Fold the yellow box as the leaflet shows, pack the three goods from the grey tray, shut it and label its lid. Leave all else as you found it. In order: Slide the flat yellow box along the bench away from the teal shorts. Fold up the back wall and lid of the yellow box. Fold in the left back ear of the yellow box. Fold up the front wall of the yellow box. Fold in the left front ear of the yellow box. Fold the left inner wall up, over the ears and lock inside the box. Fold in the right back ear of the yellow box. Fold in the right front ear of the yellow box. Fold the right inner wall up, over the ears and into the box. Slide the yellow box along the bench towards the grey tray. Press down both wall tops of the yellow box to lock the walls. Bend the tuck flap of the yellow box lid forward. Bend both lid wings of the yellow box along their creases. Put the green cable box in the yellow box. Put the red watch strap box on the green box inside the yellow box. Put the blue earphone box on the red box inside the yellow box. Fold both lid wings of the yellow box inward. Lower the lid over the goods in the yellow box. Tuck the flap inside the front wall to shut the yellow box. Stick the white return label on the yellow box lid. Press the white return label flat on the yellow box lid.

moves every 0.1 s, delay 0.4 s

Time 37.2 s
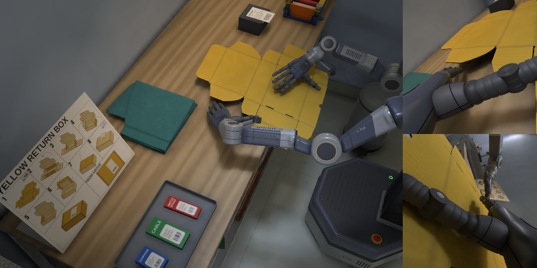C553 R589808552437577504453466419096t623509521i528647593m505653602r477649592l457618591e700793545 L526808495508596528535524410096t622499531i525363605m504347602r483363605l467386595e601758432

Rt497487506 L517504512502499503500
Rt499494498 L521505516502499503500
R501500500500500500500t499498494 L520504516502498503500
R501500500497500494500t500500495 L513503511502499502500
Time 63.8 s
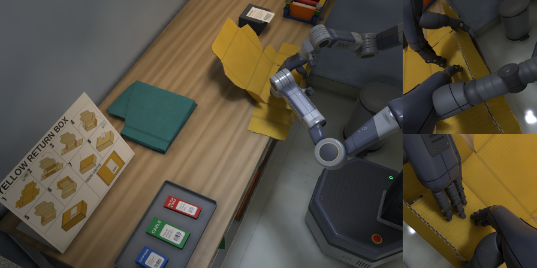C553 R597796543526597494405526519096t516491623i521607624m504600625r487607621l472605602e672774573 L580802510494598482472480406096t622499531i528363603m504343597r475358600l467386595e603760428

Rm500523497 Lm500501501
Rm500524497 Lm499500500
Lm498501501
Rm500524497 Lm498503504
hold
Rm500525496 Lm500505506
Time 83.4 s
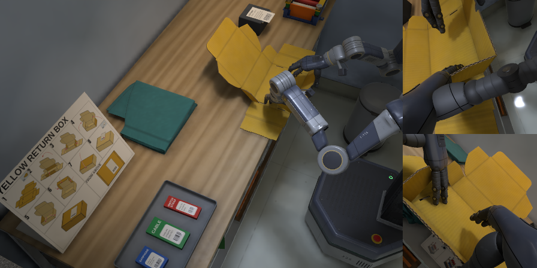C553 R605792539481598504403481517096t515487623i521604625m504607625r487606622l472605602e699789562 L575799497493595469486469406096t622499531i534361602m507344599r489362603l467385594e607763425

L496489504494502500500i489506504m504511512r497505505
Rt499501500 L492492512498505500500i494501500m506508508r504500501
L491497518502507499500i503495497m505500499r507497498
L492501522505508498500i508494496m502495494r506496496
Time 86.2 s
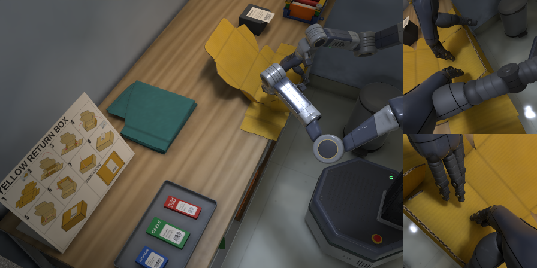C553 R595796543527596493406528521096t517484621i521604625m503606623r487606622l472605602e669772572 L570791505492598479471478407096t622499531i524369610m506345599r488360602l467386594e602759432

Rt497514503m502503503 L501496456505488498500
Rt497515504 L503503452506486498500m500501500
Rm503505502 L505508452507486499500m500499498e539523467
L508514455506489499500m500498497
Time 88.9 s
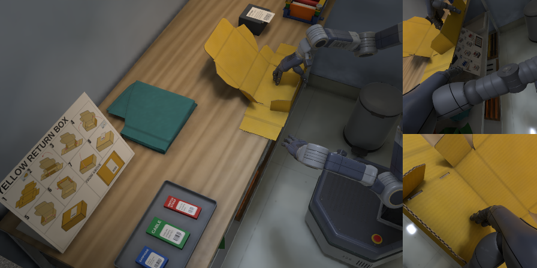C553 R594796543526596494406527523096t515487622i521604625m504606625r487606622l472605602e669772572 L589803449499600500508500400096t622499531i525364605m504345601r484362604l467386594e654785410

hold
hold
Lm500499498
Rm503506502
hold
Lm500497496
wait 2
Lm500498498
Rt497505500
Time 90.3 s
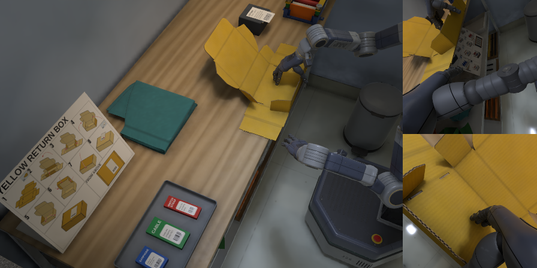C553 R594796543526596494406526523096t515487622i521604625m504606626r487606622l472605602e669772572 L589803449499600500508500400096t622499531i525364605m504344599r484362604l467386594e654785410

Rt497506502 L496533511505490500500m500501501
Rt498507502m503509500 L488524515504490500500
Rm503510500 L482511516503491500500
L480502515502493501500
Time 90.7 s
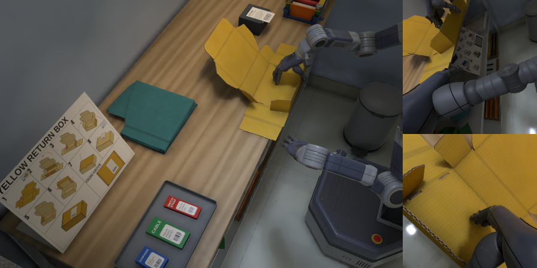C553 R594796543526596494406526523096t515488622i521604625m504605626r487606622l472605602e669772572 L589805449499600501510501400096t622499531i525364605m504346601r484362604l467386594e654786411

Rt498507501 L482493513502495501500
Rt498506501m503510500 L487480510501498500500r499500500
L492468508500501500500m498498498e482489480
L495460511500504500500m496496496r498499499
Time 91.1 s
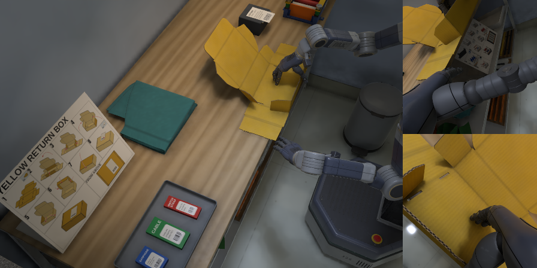C553 R594796543526596494406527523096t515487622i521604625m504605625r487606622l472605602e669772572 L585814455498600507524508403096t622499531i525364605m504347602r484363605l467386594e659790420

L497458516500505499500m495495494
Rm504507501 L500461523501506500500m496494492r500499500
Rm504505501 L504466529501507500500m500495494
R503524501m503505501 L507473535500507499500m504495494
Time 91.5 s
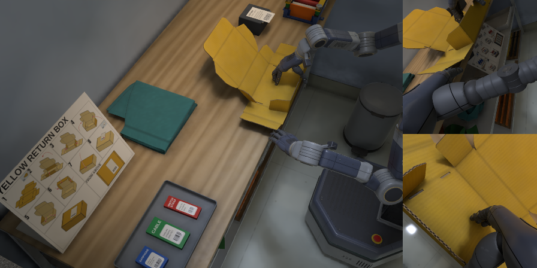C553 R594796543526596494406527523096t516488622i521604625m504608625r487606622l472605602e669772572 L581803459497600508525508404096t622499531i525364605m505348604r484363605l467386594e653787415

Rm503507501 L509479539500506500500m508495494e474489500
L510485541501506500500m512496494
L510490537501506500500m512496493
L504496522m508497495
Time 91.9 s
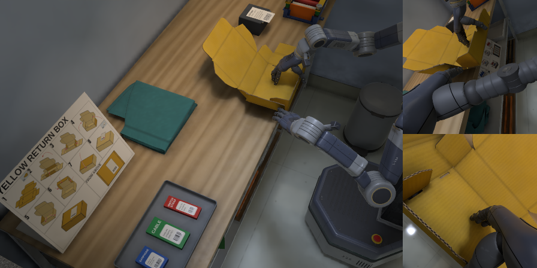C553 R593796544525597494406526523096t515490622i521604625m504607625r487606622l472605602e669772572 L583786469498600508516509402096t622499531i525364605m500345601r483362605l467386594e640781409

L498502503500500500500m500498497
L491508481500497499500m492501502
Rm502506502 L486513466500495499500m487503505
L486520464500495500500m487505507
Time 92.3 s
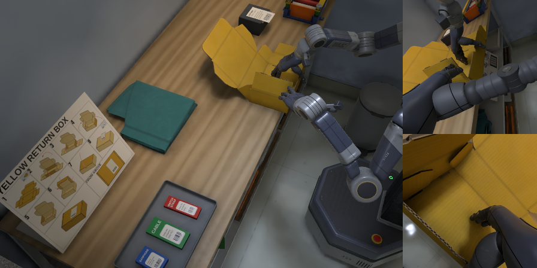C553 R593796544525597494406526523096t515490622i521604625m504607625r487606622l472605602e669772572 L588779484499600509507509401096t622499531i525364605m511341595r483362605l467386594e629777410

L487524467499494500500m488507507
L488526470499494498500m494504504e520506497
L487524473499495495500m503502502
L484514476500497491500m508500501
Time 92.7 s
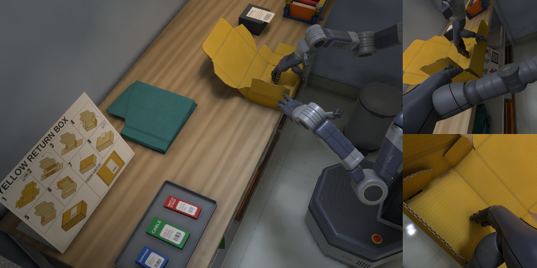C553 R593796544525597494406526523096t515490622i521604625m504607625r487606622l472605602e669772572 L584783474498600509513510401096t622499531i525364605m503342597r483362605l467386594e634778409

L481505478501498487500m508500500
L480499480501499484500m505500500
L481497483501499486500
L488498492500499492500
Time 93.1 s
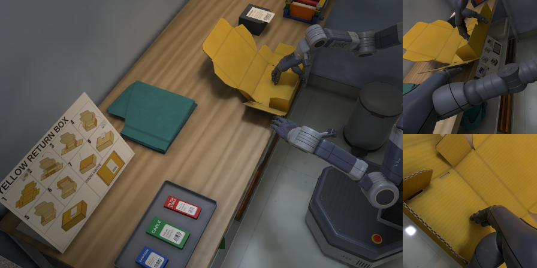C553 R593796544525597494406526523096t515490622i521604625m504607625r487606622l472605602e669772572 L580793461503600509521509403096t622499531i525364605m497347602r483362605l467386594e643781408

hold
hold
hold
hold
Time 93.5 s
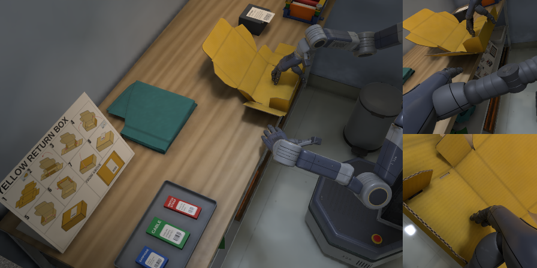C553 R593796543525597494406526523096t515490622i521604625m504607625r487606622l472605602e669772572 L573792452523597512524506403096t622499531i525364605m504347602r483362605l467386594e633774404

L499501502
hold
hold
hold
hold
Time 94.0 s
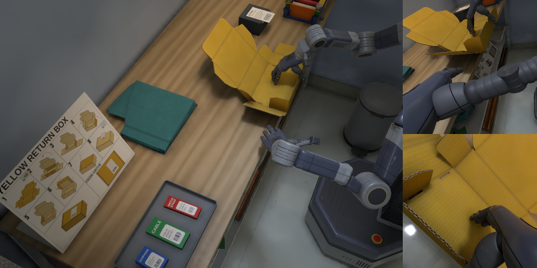C553 R593796544525597494406526523096t515490622i521604625m504607625r487606622l472605602e669772572 L573791452523597511525506403096t622499531i525364605m504347602r483362605l467386594e632773403

Rm502506501
hold
L497502503500500499500t498504510i499507506m500512511r502514510l502505504
L491502510502497494500t484514542i496529518m500545523r504525515l505510508
L482503520504493489500t461519566l504509507
L477504526505491486500t431514572m500528511r502516507
L476504527505491485500t408500554i499508504m500511502r501510503e477490510
L477503527505491485500
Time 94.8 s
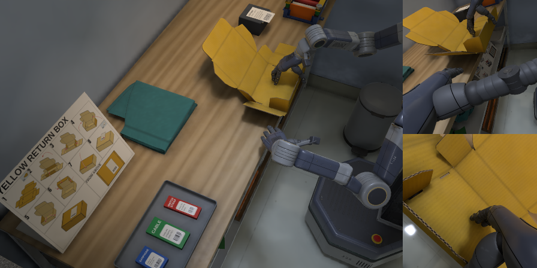C553 R593796543525597494406526523096t515490622i521604625m504607625r487606622l472605602e669772572 L573792453525596512525506403096t621501537i525367608m504353608r484369610l468388596e632773404

L477502526506490485500
L476502527506490485500m500501500
L475501527505491485500t496499500
L475501527505491485500
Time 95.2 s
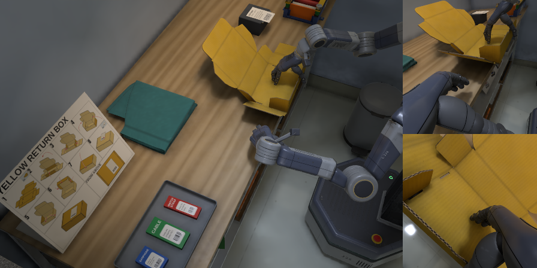C553 R593796543525597494406526523096t515490622i521604625m504607625r487606622l472605602e669772572 L565792463542587524539506408096t540518619i521393623m504392625r488391621l471397603e623770408

L475501527505490485500
L475500527506490485500
Rm501506502 L475500527506491486500
L474500527505489487500
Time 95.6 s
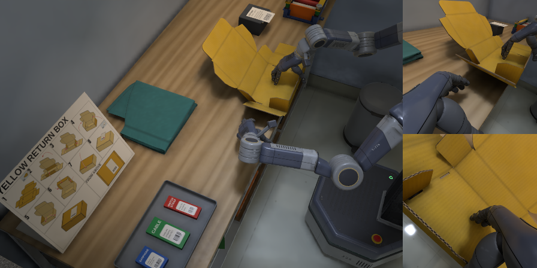C553 R593796543525597494406526523096t515490622i521604625m504607625r487606622l472605602e669772572 L556791475557573538553503415096t516512623i521394624m504394625r488393621l472399604e613766415

L474499527504487487500
L478499522503487490500
Rm502506501 L482500517502489493500
L485500514501490494500
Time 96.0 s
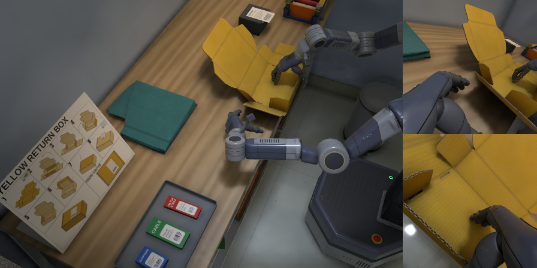C553 R593796543525597494406526523096t515490622i521604625m504607625r487606622l472605602e669772572 L546790487565555553564497424096t515512623i521394624m504394625r488393621l472399604e603760426

L486499513501490495500
L490501509501493497500
hold
hold
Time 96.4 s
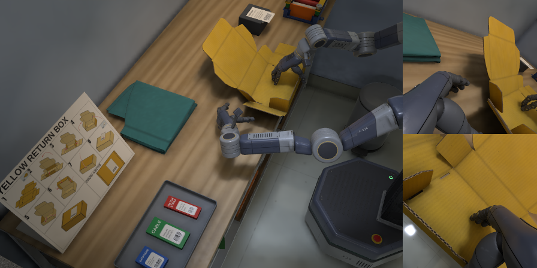C553 R593796543525597494406525523096t515490622i521604625m504606625r487606622l472605602e669772572 L537788496561543566576490436096t515512623i521394624m504394625r488393621l472399604e600756434

hold
hold
hold
hold
hold
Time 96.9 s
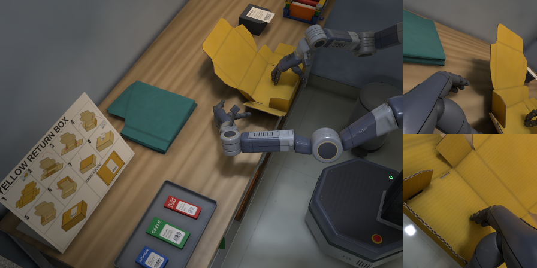C553 R593796543525597494406526523096t515490622i521604625m504606625r487606622l472605602e669772572 L534788499557540572581488442096t515512623i521394624m504394625r488393621l472398604e600757435

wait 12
Rm503506501
hold
hold
Ll500498499
hold
Rm502506501
hold
hold
hold
Rm502506501
hold
hold
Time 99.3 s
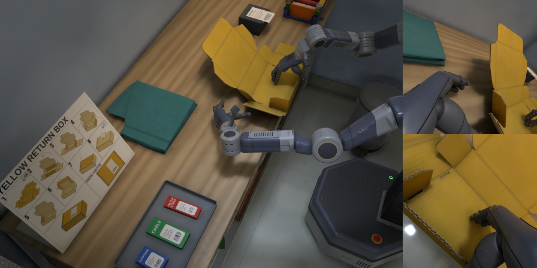C553 R593796543525597494406526523096t515490622i521604625m504607625r487606622l472605602e669772572 L534788499557540572581488442096t515512623i521394624m504394625r488393621l472396602e600757435

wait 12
Rm502506502
hold
hold
hold
hold
hold
hold
hold
hold
hold
hold
hold
Rm501506501 L496502500499499500500
L495503501
L497505514e499498504
L501506530e500501510
Rm502506501 L505506538e501505513
L507505539501501499500
L509503537502503499500
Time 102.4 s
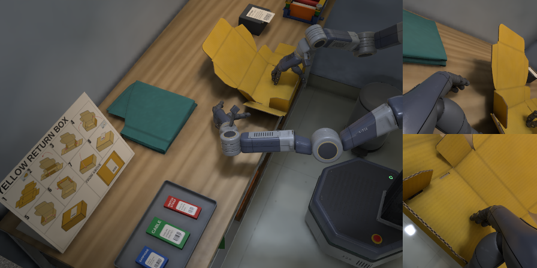C553 R593796543525597494406526523096t515490622i521604625m504607625r487606622l472605602e669772572 L533788499556541572581488443096t515512623i521394624m504394625r488393621l472396602e600757435

L512501534502504498500
L516499524502506498500
L519499512503508498500
L522499503503506499500
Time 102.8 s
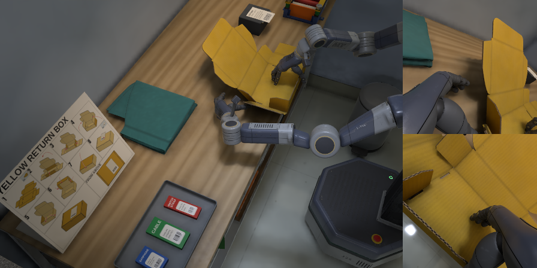C553 R593796543525597494406526523096t515490622i521604625m504607625r487606622l472605602e669772572 L536789513557540572581488442096t515512623i521394624m504394625r488393621l472396602e600758440

L523499498502502500500
L524499495501499500500
L524499495t502500500e523524477
Rm502506502 L524499494499498499500i500502501
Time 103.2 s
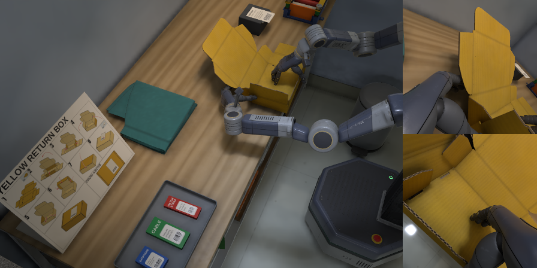C553 R593796543525597494406526523096t515490622i521604625m504607625r487606622l472605602e669772572 L543788523565535567575489434096t514512623i521394624m504394625r488393621l472396602e601759445

L523498495498496497500
L516493502496492494500t502500500
L508489510494488492500i500504502
L503491514493486493500t502499500
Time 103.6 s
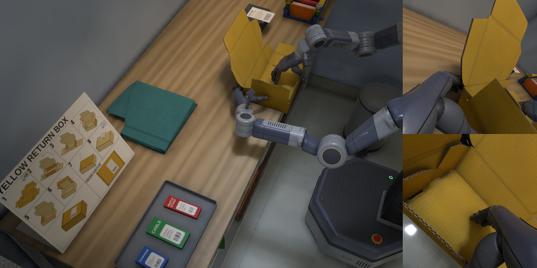C553 R593796543525597494406526523096t515490622i521604625m504607625r487606622l472605602e669772572 L553787521565534568574490434096t514512623i521393624m504394625r488393621l472396602e610770436

L502493517493485495500t507497501
L503499521493484499500t512495502
Rm503506501 L502505523495485504500t512495502i500499500
L500510519500488507500t507495501
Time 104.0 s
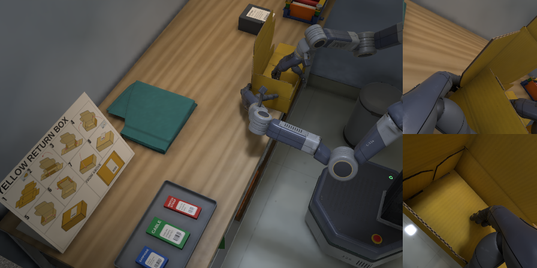C553 R593796543525597494406526523096t515490622i521604625m504606625r487606622l472605602e669772572 L561784520559534573581481444096t510513622i521393624m504393625r488393621l472396602e618777430

Rm503506501 L501515518504492509500i499500500e521514505
L500516517509495509500t500497501e522513506
L499515515513497507500t498498501i500502501e521512509
L498513515516498504500t496498501e517510511
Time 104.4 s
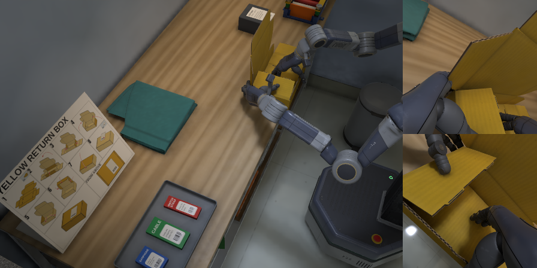C553 R593796543525597494406525523096t514490622i521604625m504607625r487606622l472605602e669772572 L561782526542540582591476465096t518512622i521394624m504394625r488393621l472396602e623780429

L496511514516498501500t494497501
L496509510509499500500t492497500i500502501
Lt491497500
L498507505500500501500t490496500
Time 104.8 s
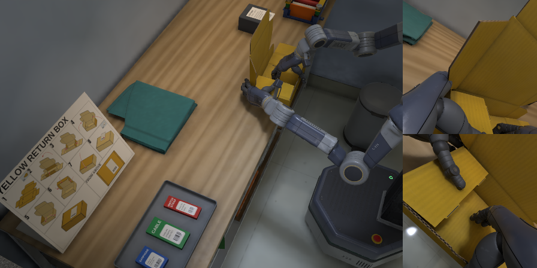C553 R593796543525597494406526523096t515490622i521604625m504607625r487606622l472605602e669772572 L561786531529531590596491472096t523511623i521393624m504394625r488393621l472396602e632786432

Lt489496501i500499500
Lt488497500
Lt488497500
hold
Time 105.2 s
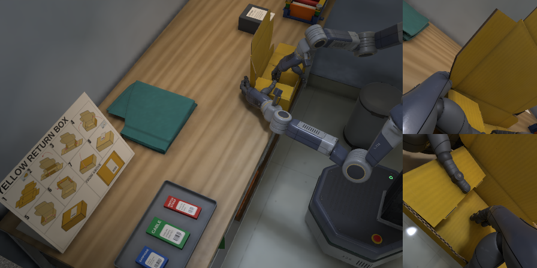C553 R593796544525597494406526523096t515490622i521604625m504607625r487606622l472605602e669772572 L560786534528517594596496473096t522510623i521395625m504394625r488393621l472396602e634787435

Lt490497500i500498500
Rm502505501 Lt491496500
Li500498499
Rm502504502 Li500499500
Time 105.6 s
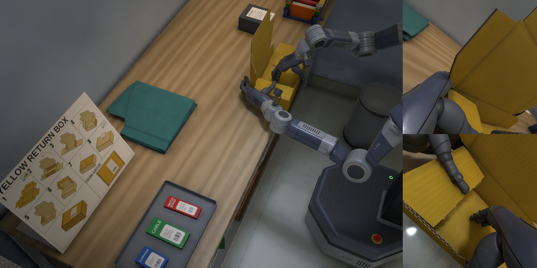C553 R593796543525597494406526523096t515490622i521604625m504607625r487606622l472605602e669772572 L560786534527517595596496473096t517510623i521396625m504394625r488393621l472396602e634787435

Rm502504502 Lt493497500
hold
Lt494497500
hold
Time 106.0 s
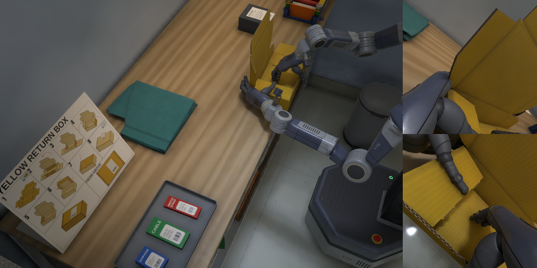C553 R593796543525597494406526523096t515490622i521604625m504607625r487606622l472605602e669772572 L560786534527517595596496473096t514510623i521394624m504394625r488393621l472396602e634787435

Li500501500
hold
Rm502503502 Lt495497500
hold
Lt495498500
Lt495498500
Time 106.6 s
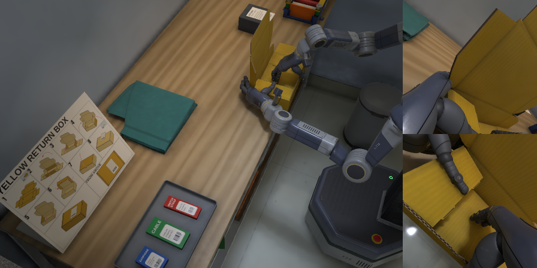C553 R593796543525597494406526523096t515490622i521604625m504607625r487606622l472605602e669772572 L560786534527517595596496473096t514509623i521394624m504394625r488393621l472396602e634787435

hold
hold
Rm502503503
Lt495497500
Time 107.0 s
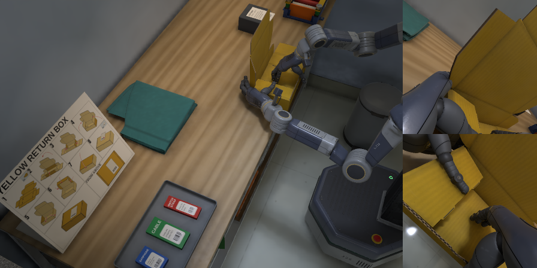C553 R593796543525597494406526523096t515490622i521604625m504607625r487606622l472605602e669772572 L560786534527517595596496473096t515509623i521395624m504394625r488393621l472396602e634787435

Rm502502503
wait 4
Rm502502501
hold
hold
hold
Lt495498500
hold
Lt496498500
Rm502501503
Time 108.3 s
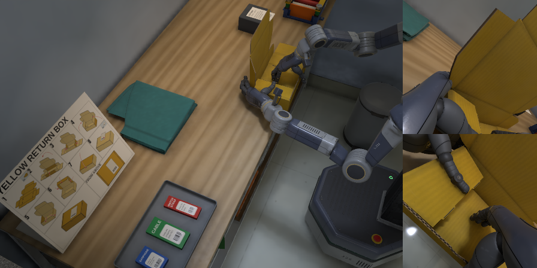C553 R593796543525597494406526523096t515490622i521604625m504607625r487606622l472605602e669772572 L560786534527518595596496473096t516508623i521395624m504394625r488393621l472396602e634787435

hold
Lt496499500
hold
hold
Rm501501503
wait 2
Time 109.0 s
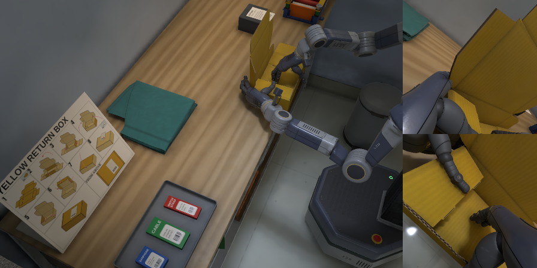C553 R593796543525597494406526523096t515490622i521604625m504607625r487606622l472605602e669772572 L560786534527518595596496473096t517508623i521395624m504394625r488393621l472396602e634787435

Rt500509503i500492501m501491501r500492500l500494503 L501507503
R505522500t500508502i500488500m500488500r500488500l500491505 L503507502
R508512499t500508502i500490500r500489500 L503507502t496499500
R512500497497500491500t500509502i500495498m500484502r500489500l500494503
R513490496497500495500i500493499m500484502r500488500l501491503
R510482496498501501500i500489500m500487501r500489500l501489502
R507483497499503509500i500488500m500488500r500488500l500490501
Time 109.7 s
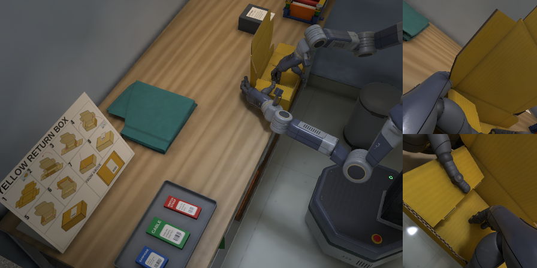C553 R593796543525597494406526522096t515487622i521596627m504607623r487600622l472600605e669772572 L561786534527518595596496473096t517507623i521395624m504394625r488393621l472396602e635788435

R504490497499504515500i500495500m500488500r500495500l500494500
R503494496499504517500i500495500m500495500r500495500l500495500
R502495496499504518500t500502500i501500500
R502495496499505518500t500518501i500492499m500498499e527517494
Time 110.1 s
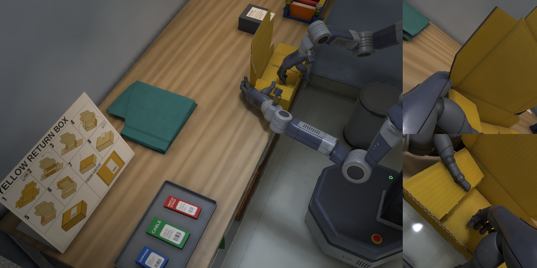C553 R597792542529595491407530522077t515496624i521586625m504589625r488585622l473589609e668772572 L561787534527518594596496473096t519507623i521395624m504394625r488393621l472396602e636788434

R503495496499505518500t500505500i500499500m500498500
R503495496499505518500t500510500
R503495496499504518500t500506500i500502501m500500501
R503495495499503518500t501517499i500493499m500496499
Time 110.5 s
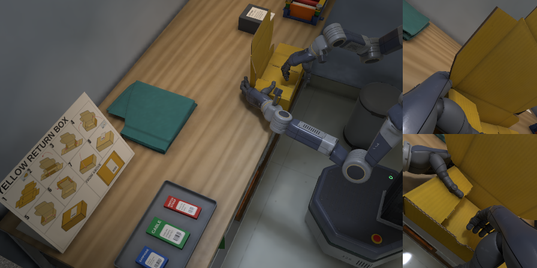C553 R597788540500599489404503529067t515497624i521579625m504580625r488578622l473580609e678779570 L561787534528518594596495473096t519507623i521395624m504394625r488393621l472396602e636788434

R504496493498502518500t500503500i501500500m500499500
R507496489497499518500t500502500i500501500
R510496486496496517500t499499500
R510495484496494517500i500502500
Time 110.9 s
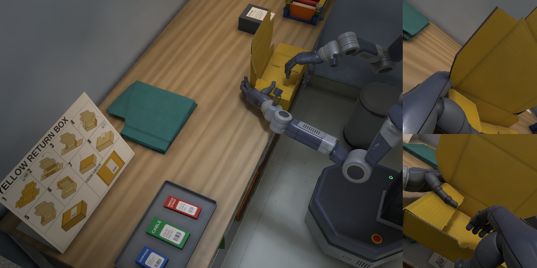C553 R597786538475596488408480535054t515508624i521577625m504578625r488578622l473580609e692787564 L561787534528518594596495473096t519507623i521395624m504394625r488393621l472396602e636788435

R507495484496495517500
R498498484495496512500
R490501483495496507500
R485503486496497504500
